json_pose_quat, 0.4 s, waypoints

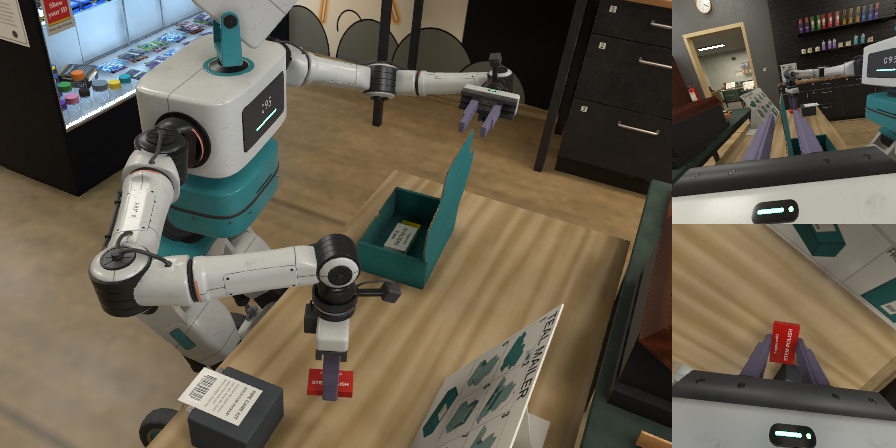R 440 -415 82, 0 -1 -100, 27 -96 1, 44. L 549 201 272, -10 -100 0, -100 10 0, 36. Base. Camera 647 -1099 939, -24 77 -60, 95 32 4
{"right": {"position": [0.440, -0.415, 0.082], "rotation": [0.004, 0.991, 0.135, 0.001], "gripper": 0.044}, "left": {"position": [0.549, 0.201, 0.272], "rotation": [0.523, 0.475, -0.524, 0.475], "gripper": 0.036}, "base": [0.000, 0.000, 0.000]}

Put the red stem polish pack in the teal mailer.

{"right": {"position": [0.431, -0.301, 0.094], "rotation": [0.000, 0.901, 0.433, -0.002], "gripper": 0.034}}
